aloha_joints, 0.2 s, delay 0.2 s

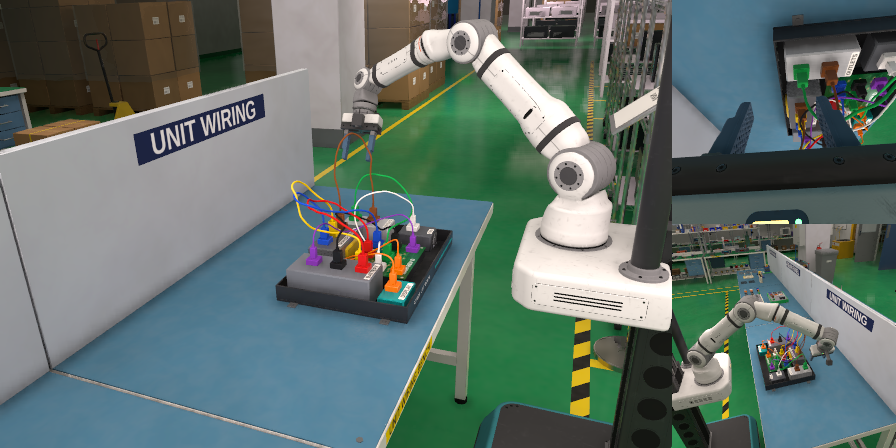R joints 24 43 72 -152 -80 57, 656 -155 216, 0 50 -87, -100 -1 0, 62. Torso joints 495. Base. Camera 64 1320 636, 38 -85 -37, -92 -40 -4
[0.421, 0.755, 1.250, -2.659, -1.393, 0.992, 0.56, 0.495, 0.000, 0.000, 0.000]

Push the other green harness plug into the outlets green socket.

[0.519, 0.584, 1.493, -2.752, -1.311, 0.894, 0.73, 0.495, 0.000, 0.000, 0.000]
